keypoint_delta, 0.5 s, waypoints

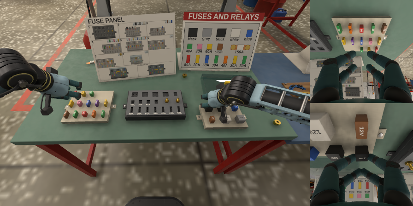R 243 485 387, -1 87 50, -100 0 -2, 21, tips 19 -17 130, 19 20 131, -19 5 125, -19 -5 125. L -308 382 352, 0 87 50, -100 0 -1, 23, tips 19 20 131, 19 -19 131, -19 -19 131, -19 20 131. Base. Head 0 52. Camera 541, 0 78 62, 100 0 0

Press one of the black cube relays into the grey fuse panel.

R458444511485501499514501499t500527487i500457472m500475482r500525482 L500500500496500500505500500t500500500i500500500m500500500r500500500 B500500500
